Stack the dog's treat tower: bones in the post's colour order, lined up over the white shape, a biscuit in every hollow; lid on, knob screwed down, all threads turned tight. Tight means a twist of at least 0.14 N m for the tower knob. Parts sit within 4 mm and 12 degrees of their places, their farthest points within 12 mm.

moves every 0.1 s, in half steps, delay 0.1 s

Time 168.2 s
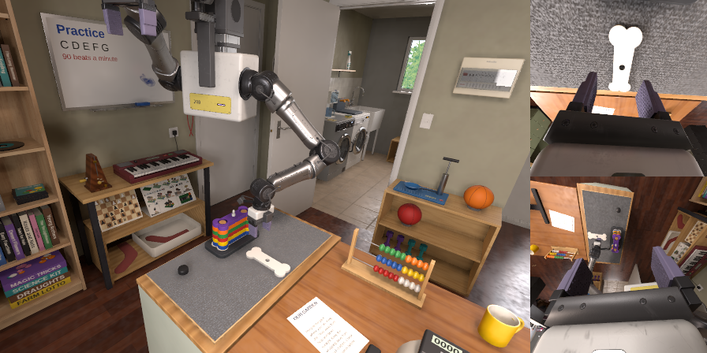C522 R419487429500600500407500538094e399473502 L504654473499600500571500570062e566583519

L540580484498488499500
L525584490498490499500
L516580494501492498500
L505562495
L502542499
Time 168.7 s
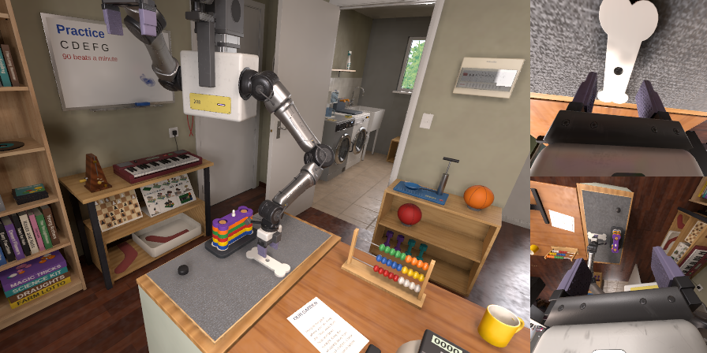C522 R419487429500600500407500538094e399473502 L512675469500600501564500577062e562588521

L501520498498500499500
hold
L499500502
hold
hold
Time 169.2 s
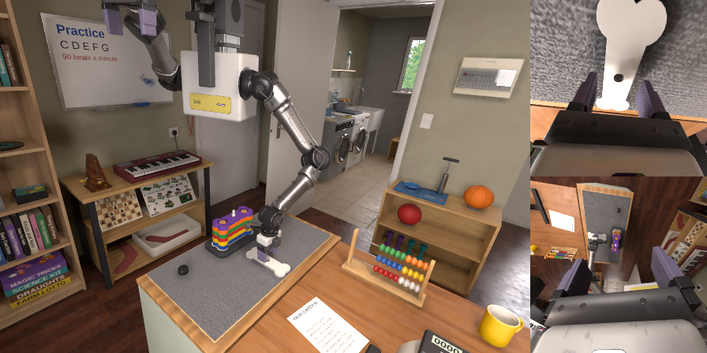C522 R419487429500600500407500538094e399473502 L512679469500600500564500577062e559590521

hold
L500520500
L500538500
L498538501
L500524500
